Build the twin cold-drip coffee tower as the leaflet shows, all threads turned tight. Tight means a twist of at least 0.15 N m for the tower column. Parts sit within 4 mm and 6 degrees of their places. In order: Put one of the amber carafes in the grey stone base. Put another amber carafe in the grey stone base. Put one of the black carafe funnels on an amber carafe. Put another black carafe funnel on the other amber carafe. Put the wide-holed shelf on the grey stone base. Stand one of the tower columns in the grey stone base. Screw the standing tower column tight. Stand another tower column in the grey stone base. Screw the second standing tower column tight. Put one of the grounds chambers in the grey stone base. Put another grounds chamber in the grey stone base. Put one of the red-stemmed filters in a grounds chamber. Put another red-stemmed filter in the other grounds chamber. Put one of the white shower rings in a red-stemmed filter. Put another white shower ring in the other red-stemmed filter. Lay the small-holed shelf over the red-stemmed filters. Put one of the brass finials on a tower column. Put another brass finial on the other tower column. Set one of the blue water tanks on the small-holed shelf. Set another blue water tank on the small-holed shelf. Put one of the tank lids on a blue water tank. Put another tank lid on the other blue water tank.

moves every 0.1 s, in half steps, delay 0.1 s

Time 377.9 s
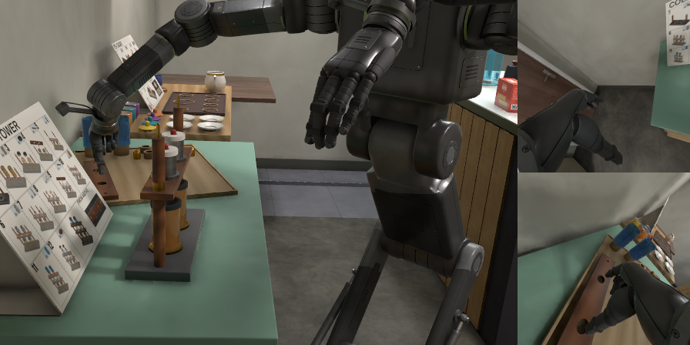C519 R401620611500600500464500593068t515491624i515603625m506544575r490541566l479539560e464527625 L532548439500600500569500573096t515512623i521394624m504394625r487393622l472396602e628493447

R502496500
R502498500
R502510500
R502524500
R502532500
R502530498
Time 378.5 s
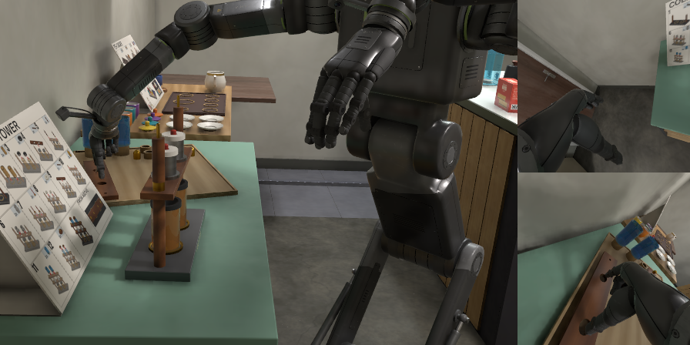C519 R401624611500600500464500593068t515491624i515603625m506544575r490541566l479539560e464529623 L532548439500600500569500572096t515512623i521394624m504394625r487393622l472396602e628493447

R502520500
R504512500
hold
hold
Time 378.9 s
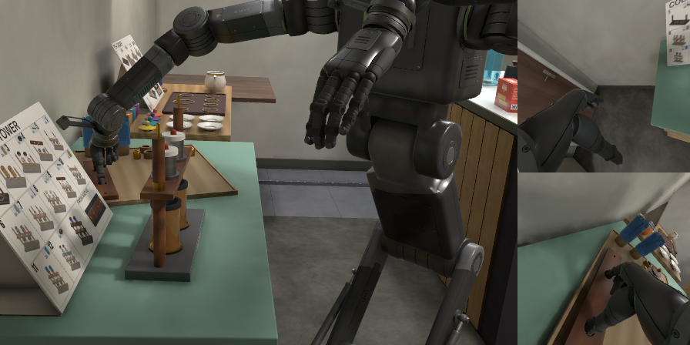C519 R401628610500600500464500593068t515491624i515603625m506544575r490541566l479539560e464532620 L532548439500600500569500572096t515512623i521394624m504394625r487393622l472396602e628493447

hold
Rt500507501i499493501
hold
Ri500494500
Rt500503500i501500500
Rt500499500i500499500
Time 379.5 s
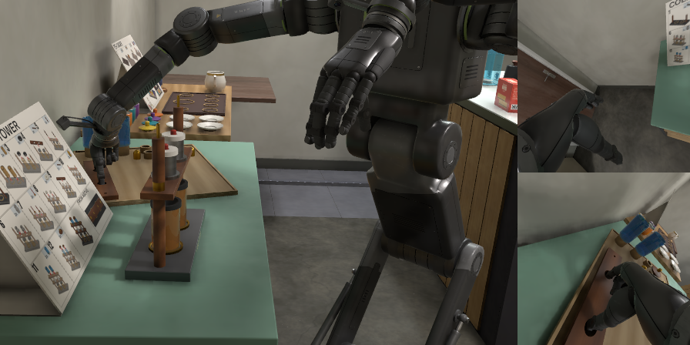C519 R401628610500600500464500593058t515497625i515596625m506544575r490541566l479539560e464532620 L532548439500600500569500572096t515512623i521394624m504394625r487393622l472396602e628493447

Rt500515502i500484502m500500498r500500498l500501499
Rt501531500i501467500m500500497r500500497l501500497
Rt502543497i503458497m500500497l501501497
Ri503459496m500500497r500500497
Rt502541496i503458496m500500497r500500497l501500498
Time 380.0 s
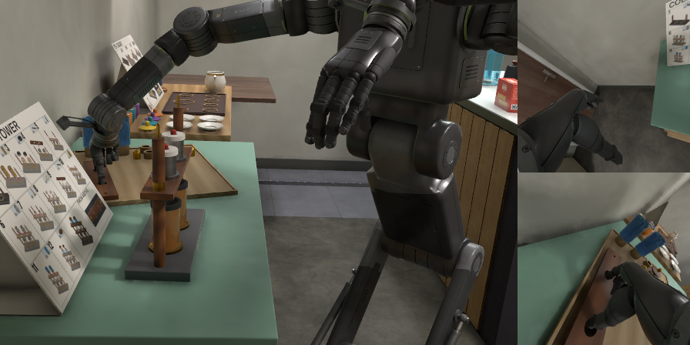C519 R401628610500600500464500593054t515500625i515594626m506544572r490541563l479539557e464532620 L532548439500600500569500572096t515512623i521394624m504394625r487393622l472396602e628493447

Rm500500497l500500498
Rm500500497r500500497l500500498
hold
R502488500m500500497r500500497l500501498
R504470500500498500500
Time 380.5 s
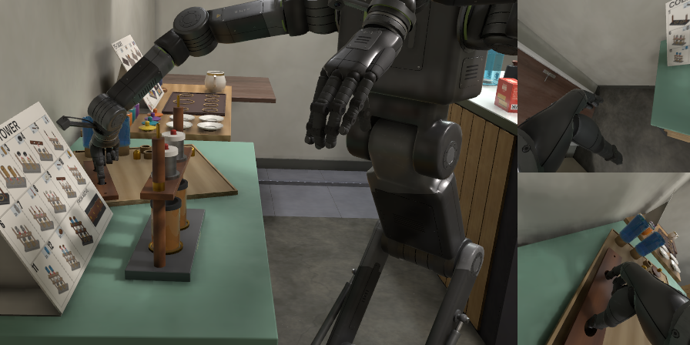C519 R401628610500600500464500593054t515500625i515594626m506544567r490541560l479540554e464532620 L532548439500600500569500573096t515512623i521394624m504394625r487393622l472396602e628493447

R512454496500490500500m501500497r499501498l500501498
R522446490500482500500
R530442485500472500500m500501498r500501499l500501499e511458554
R536440483500466500500e517458560
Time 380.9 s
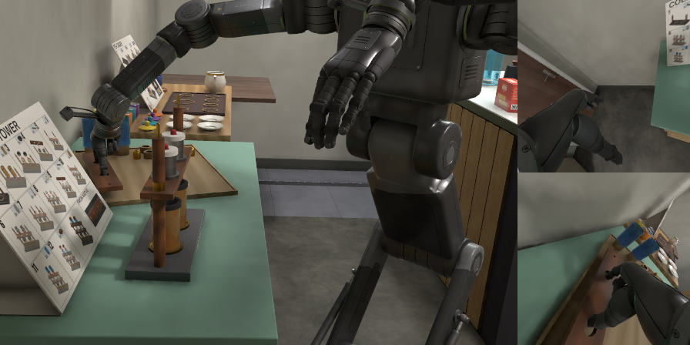C519 R403621609500600500458500591054t515500625i515594626m507544564r490541557l478541552e465527627 L532548439500600500569500572096t515512623i521394624m504394625r487393622l472396602e628493447

R540440481500462500500r500501499l500501499e521466560
R542438481500462500500
R540438479500462500500
R540440479500462498500
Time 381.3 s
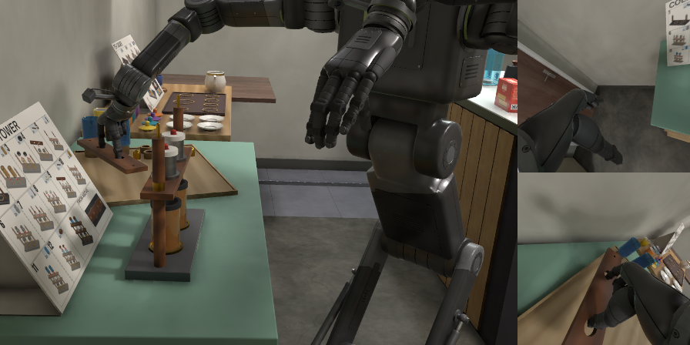C519 R411608606500600500435500576055t515500625i515594626m506545563r490542556l478542551e469519640 L532548439500600500569500572096t515512623i521394624m504394625r487393622l472396602e628492447

R542438481500460498500
R542436481500460500500
R540438479500462500500
R540440477498462500500
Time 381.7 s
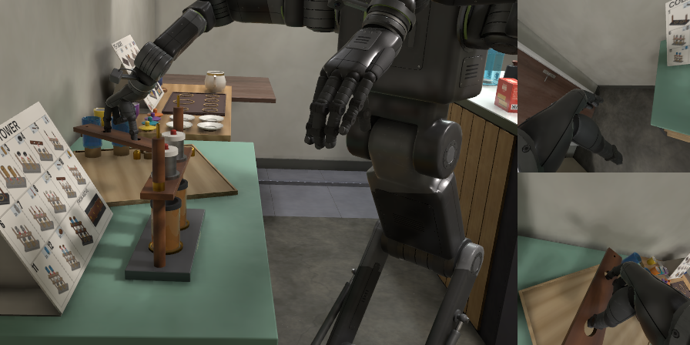C519 R419595601500600501416500554055t515500625i515594626m506545563r490542556l478542551e476516652 L532548439500600500569500572096t515512623i521394624m504394625r487393622l472396602e628492447

R539442473498460500500
R537446471500462500500
R537446465500462500500
R537450461500462498500
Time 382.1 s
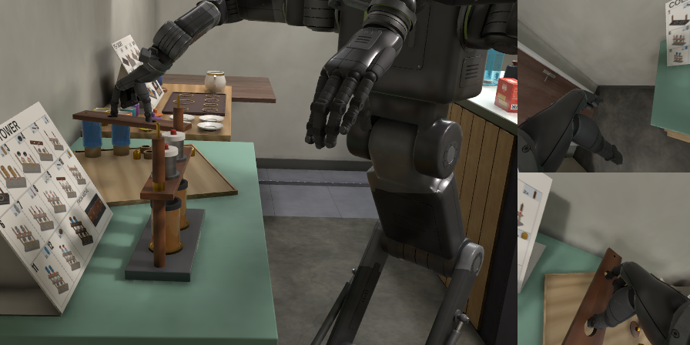C519 R427583596500600500404500527055t515500625i515594626m506545563r490542556l478542551e483515660 L532548439500600500569500572096t515512623i521394624m504394625r487393622l472396602e628492447

R537452457500462498500
R535452453500460500500
R535454451500460500500t500541496r500501499
R535456451500462500500
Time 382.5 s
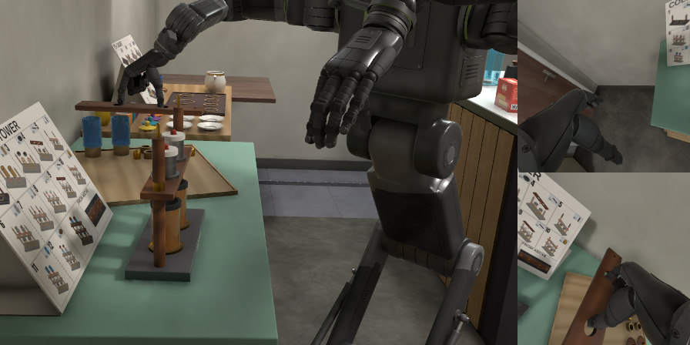C519 R435573587500600500400500498055t515500625i515594626m506545563r490542556l478542551e486515662 L532548439500600500569500572096t515512623i521394624m504394625r487393622l472396602e628492447

R535456449500462500500
R535456449500462498500
R535456449500462498500
R535456449498460500500
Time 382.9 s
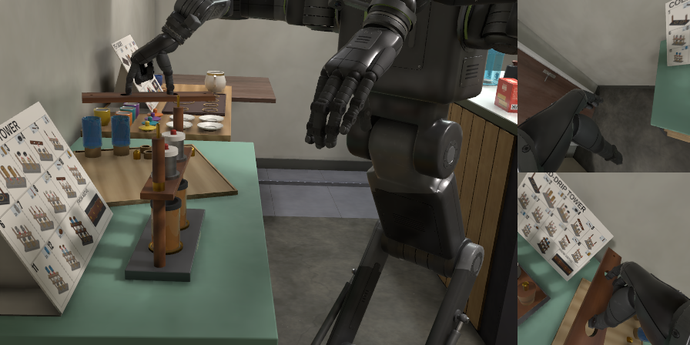C519 R442564577500600501405501470054t514500625i515594626m506545563r490543555l478542551e484515661 L532548439500600500569500572096t515512623i521394624m504394625r487393622l472396602e628492447

R535456449498460500500
R535456449500462500500
R535456449500462500500t503541497
R535458449500462500500
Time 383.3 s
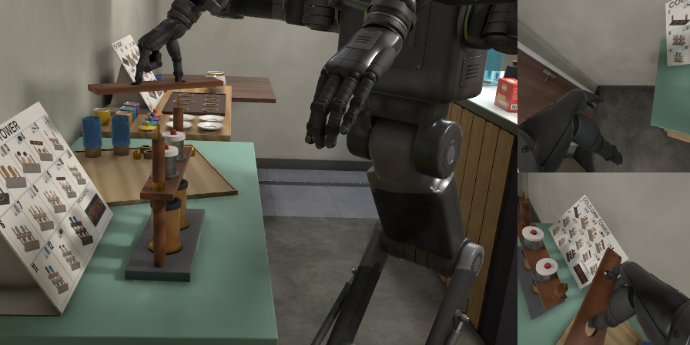C519 R449555566500600501418500443054t514500625i515594626m506545563r490543555l478542551e481514658 L532548439500600500569500572096t515512623i521394624m504394625r487393622l472396602e628492447

R531464447500462498500
R529470443500460498500
R525478442498462500500e473484463 Le500502500
R521484440498462500500
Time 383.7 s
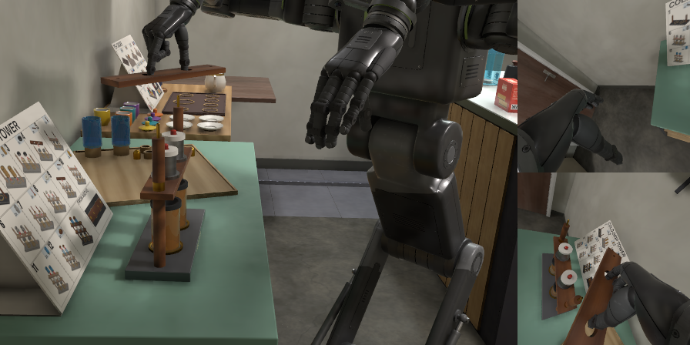C519 R456548554500600501438501422055t514500625i515594626m506545563r490543555l478542551e476512651 L532548439500600500569500572096t515512623i521394624m504394625r487393622l472396602e628492447

R517490438500462500500
R515502434500462500500
R511506432498462500500
R509510432498462500500
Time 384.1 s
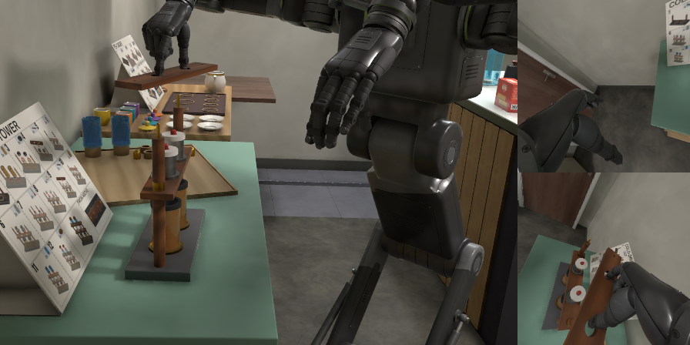C519 R460546540500600501463501407055t514500625i515594626m506545563r490543555l478542551e469509640 L532548439500600500569500573096t515512623i521394624m504394625r487393622l472396602e628493447

R509510434500464500500
R509510440500466500500
R507514452498474500500t504541496e485498452
R505522468498482500500e491500472
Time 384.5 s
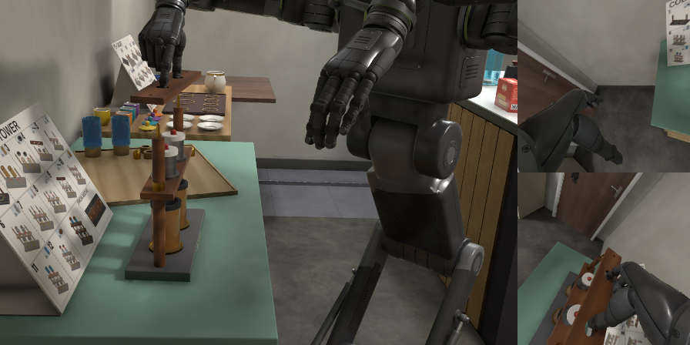C519 R461549526500600501490501401055t514500625i515594626m506545563r490543555l478542551e464508627 L532548439500600500569500573096t515512623i521394624m504394625r487393622l472396602e628493447

R504526486500490500500
R502520496
R502508500
R502502502498500500500
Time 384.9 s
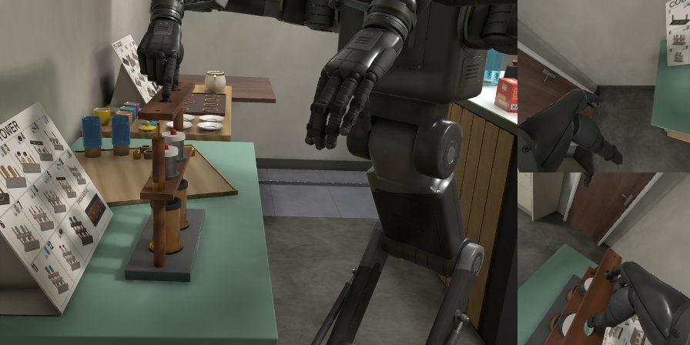C519 R461554521500600501499501400055t516500625i515594626m506545563r490543555l478542551e463509623 L532548439500600500569500572096t515512623i521394624m504394625r487393622l472396602e628493447

hold
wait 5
R502498502t501541497
hold
hold
